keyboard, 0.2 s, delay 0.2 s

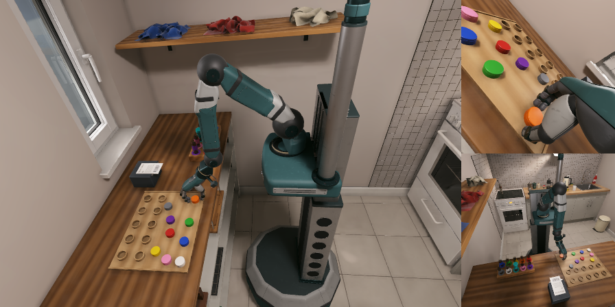R -246 847 755, 0 100 0, -100 0 -8, 44, tips 15 17 124, 22 76 125, 4 76 125. Base. Camera 870, -6 62 78, 100 10 0

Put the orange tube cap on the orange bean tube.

> x10 index 0 -1 0 middle 0 -1 0
